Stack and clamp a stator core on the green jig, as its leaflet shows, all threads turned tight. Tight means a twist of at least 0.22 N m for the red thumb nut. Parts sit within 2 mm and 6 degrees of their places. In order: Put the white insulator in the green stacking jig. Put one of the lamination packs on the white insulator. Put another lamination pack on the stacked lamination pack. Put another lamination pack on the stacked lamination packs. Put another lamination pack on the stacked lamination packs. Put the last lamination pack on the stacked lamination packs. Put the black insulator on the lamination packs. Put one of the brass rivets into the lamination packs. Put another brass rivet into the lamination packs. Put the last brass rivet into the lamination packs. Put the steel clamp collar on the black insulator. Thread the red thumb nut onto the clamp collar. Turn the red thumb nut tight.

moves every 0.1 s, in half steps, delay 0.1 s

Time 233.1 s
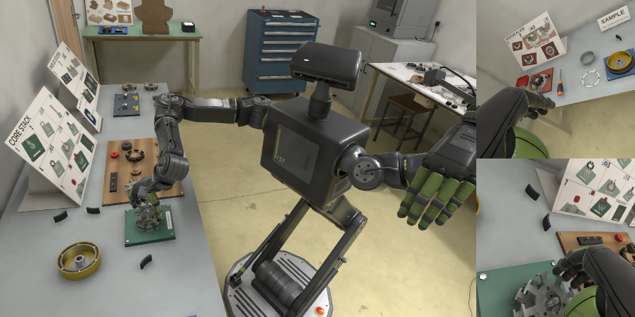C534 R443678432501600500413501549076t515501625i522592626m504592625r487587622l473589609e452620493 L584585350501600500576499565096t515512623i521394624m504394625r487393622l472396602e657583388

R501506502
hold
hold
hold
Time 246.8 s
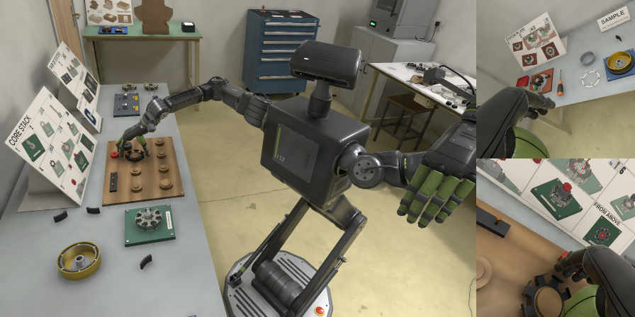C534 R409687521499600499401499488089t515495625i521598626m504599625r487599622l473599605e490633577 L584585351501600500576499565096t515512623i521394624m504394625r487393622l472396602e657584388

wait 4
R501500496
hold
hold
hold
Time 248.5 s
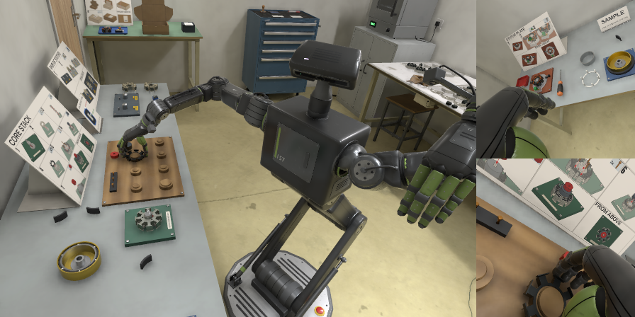C534 R410688521499600499401499488071t515504625i521589626m504590625r487587622l473588609e489633577 L584585351501600500576499565096t515512623i521394624m504394625r487393622l472396602e657584388

hold
hold
Ri500494500m500494499r500499500l500499500
Rt500511500i500493500r500498500
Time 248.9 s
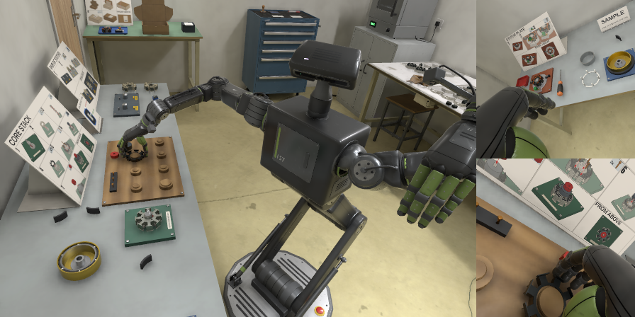C534 R410688521499600499401499488071t515504625i521589626m504590626r487586622l473587609e489633577 L584585351501600500576499565096t515512623i521394624m504394625r487393622l472396602e657584388

hold
R499494498
R500484500
R501464498
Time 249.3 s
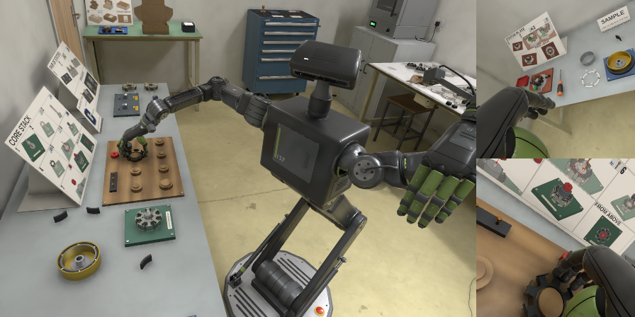C534 R409686521499600499401499488070t515503625i521589626m504589625r487584622l473586609e490633577 L584585351501600500576499565096t515512623i521394624m504394625r487393622l472396602e657584388

R501442498
R504432484
R512436465499498498500
R524448434
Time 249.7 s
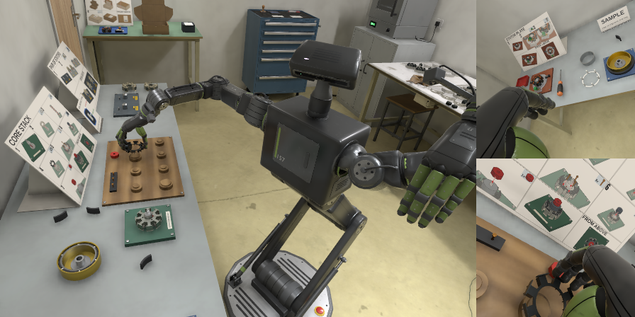C534 R411673517499600499401499488070t515503625i521589626m504589625r487584622l473586609e488632576 L584585351501600500576499565096t515512623i521394624m504394625r487393622l472396602e657584388

R534464404500496500500
R542478383500494500500
R548490373502492499500
R549498371502492499500
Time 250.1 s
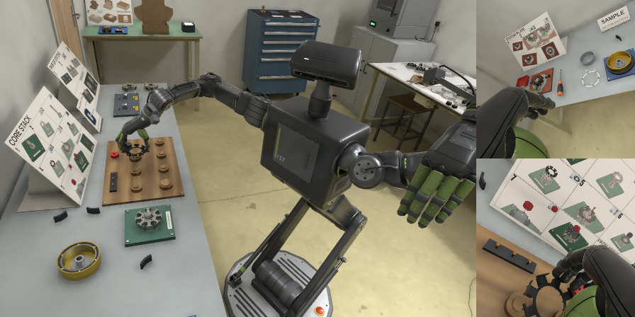C534 R420668494499600500401499484070t515503625i521589626m504589625r487584622l473586609e477626568 L584585351501600500576499565096t515512623i521394624m504394625r487393622l472396602e657584388

R548500373500494500500
R548498373498494499500e431454410
R550498372499492498500
R548496373500494500500
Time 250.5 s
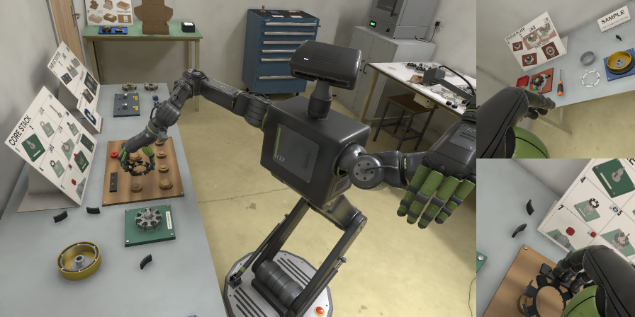C534 R431668467499600500402499479070t515503625i521589626m504589625r487584622l473586609e462617549 L584585351501600500576499565096t515512623i521394624m504394625r487393622l472396602e657584388

R550500372500494500500
R547502379500494500500e461468378
R543504391498494499500e475476388
R535514414498494499500e485490408
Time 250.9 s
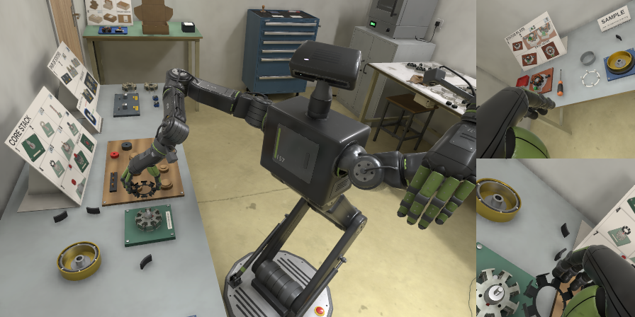C534 R441669441500600500403500475070t515503625i521589626m504589625r487584622l473586609e453610523 L584585350501600500576499565096t515512623i521394624m504394625r487393622l472396602e657584388

R525528443
R512540469
R503546489
R499538498
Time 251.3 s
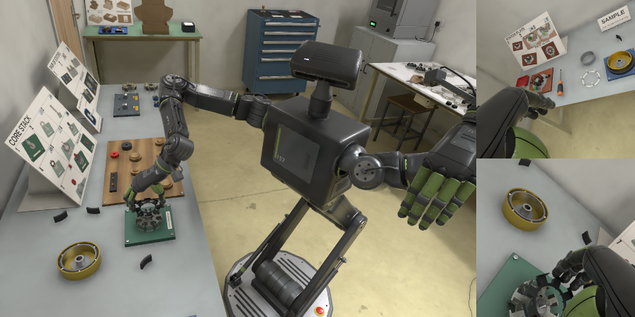C534 R444677432500600500404500474070t515503625i521589626m504589625r487584622l473586609e451613513 L584585350501600500576499565096t515512623i521394624m504394625r487393622l472396602e657584388

R501524502
R501508502
R501502502
hold
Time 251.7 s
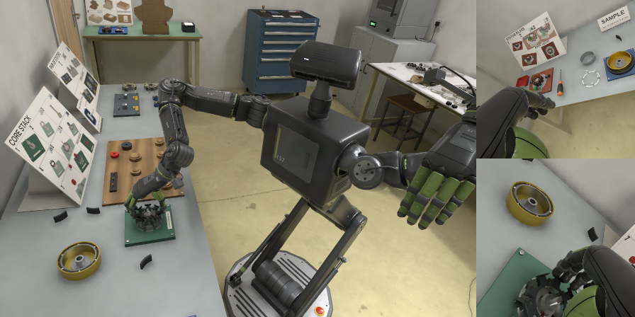C534 R444680432500600499404500473070t515503625i521589626m504589625r487584622l473586609e451614512 L584585350501600500576499565096t515512623i521394624m504394625r487393622l472396602e657584388

Rt500513500i500494500m500495500
hold
hold
hold
R499498504
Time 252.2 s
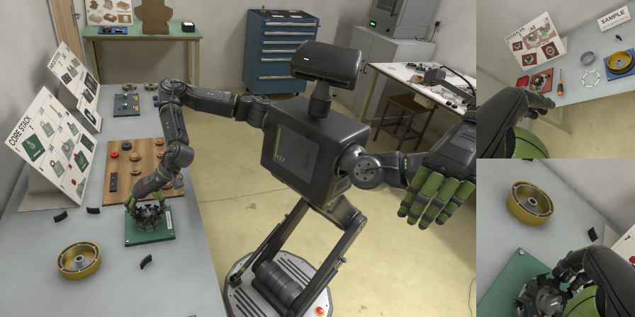C534 R444680432500600499404500473070t515504625i521589625m504589625r487584622l473586609e451614512 L584585350501600500576499565096t515512623i521394624m504394625r487393622l472396602e657584388

hold
R499498504
hold
hold
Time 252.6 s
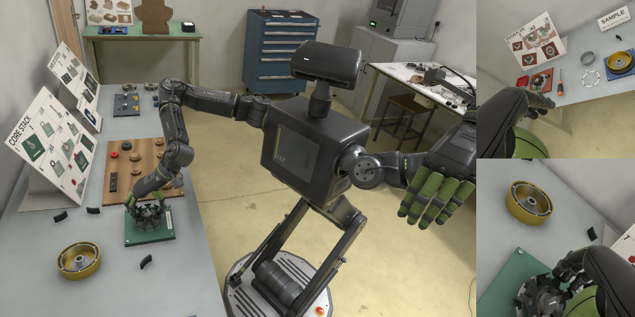C534 R444680433500600499404500473070t515504625i521589625m504589625r487584622l473586609e451614513 L584585350501600500576499565096t515512623i521394624m504394625r487393622l472396602e657584388

R500500500502498501500
R500504500
R500506500502500501500
R500506500
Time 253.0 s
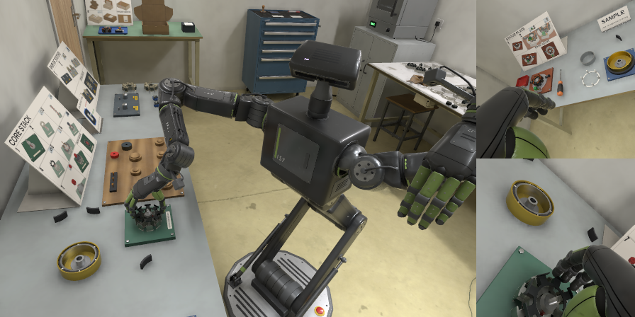C534 R444681433499600501404499473070t515504625i521589625m504589625r487584622l473586609e451615512 L584585350501600500576499565096t515512623i521394624m504394625r487393622l472396602e657584388

R500506500
R499506502
R499504502
hold
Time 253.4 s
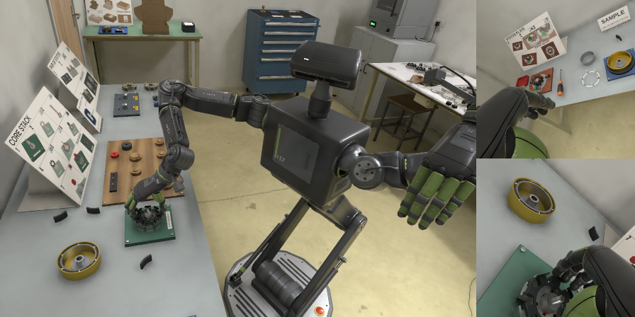C534 R444682433499600501404500473070t515504625i521589625m504589625r487584622l473586609e451615511 L584585350501600500576499565096t515512623i521394624m504394625r487393622l472396602e657584388

hold
hold
R501502502t500506500i500497500m500497500
R501506502t499500500i500499500m500499500
Rt500498500i500502500m500502500r500502500l500502500
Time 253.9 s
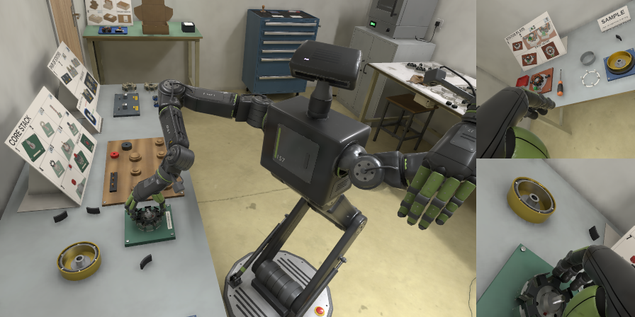C534 R444683433499600501404499473071t515503625i521589625m504589625r487584622l473586609e451616511 L584585350501600500576499565096t515512623i521394624m504394625r487393622l472396602e657584388

Rt500496500i500504500m500504500r500505500
Rt500493500i500510500m500510500r500514500l501508498
R501496502t500492500r500513500l500509497
R501476502t500496500i500505500m500505500r500510499l500508497
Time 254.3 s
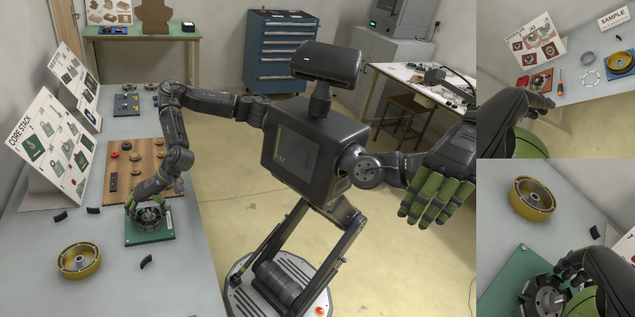C534 R444683433499600501404500473090t515494625i521599625m504599625r487597622l473595607e451616511 L584585350501600500576499565096t515512623i521394624m504394625r487393622l472396602e657584388

R500454500l499505498e504474505
R501448502l499504498e506468505
R501456502
R499474502
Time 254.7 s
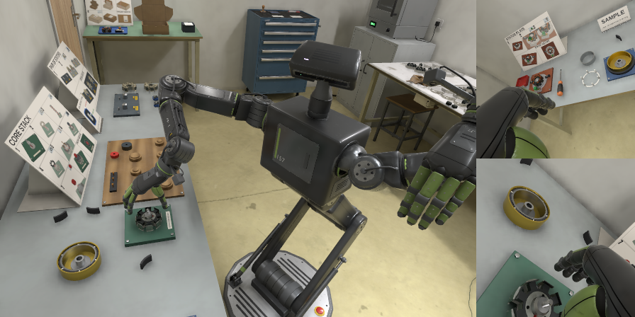C534 R444674433499600501404499473089t515495625i521599626m504599625r487600621l472597606e451610513 L584585350501600500576499565096t515512623i521394624m504394625r487393622l472396602e657584388

R499490502
hold
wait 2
Rt500499500i499501500m500494499r500499500
Rt500497499i497503499m500472493r500480499l500496502
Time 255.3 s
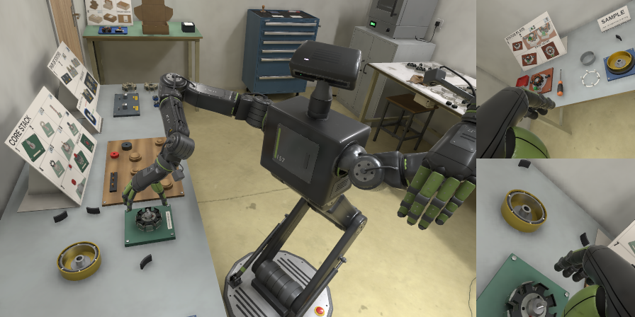C534 R444673433499600501404499473089t515495625i521599626m504599625r487600621l472597606e451610513 L584585350501600500576499565096t515512623i521394624m504394625r487393622l472396602e657584388

Rt500495499i495505499m501451472r501451482l503467501
Rt500494498i495505498m502454457r502444457l507444481
Rm501473458r503463449l506450458
Rr501487463l503476453
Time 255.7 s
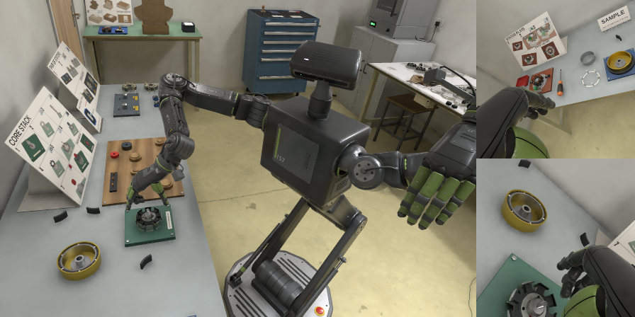C534 R444673433499600501404499473071t515489623i516605624m505545585r489541583l478542590e451610513 L584585350501600500576499565096t515512623i521394624m504394625r487393622l472396602e657584388

Rm501498491r501499484l501496473
Rm500499497r500500495l500501490
Rl500501497
Rm500500499l500500498
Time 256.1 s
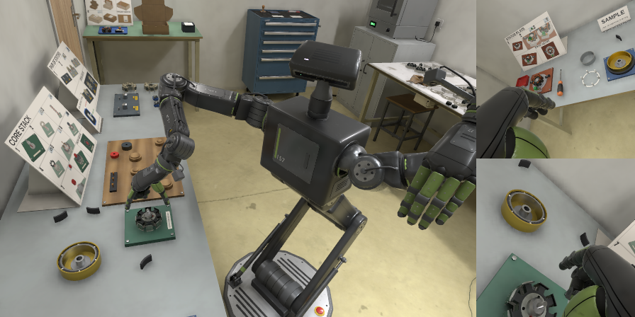C534 R444673433499600501404499473071t515488623i515605623m506543575r490540566l478539561e452610513 L584585350501600500576499565096t515512623i521394624m504394625r487393622l472396602e657584388

Rl500500498
R495494506t500514502i500485502
R484482517t500517500i500481497
R472472538502500501500t500516497i500483495
R451476565504500501500t500512491i501486483
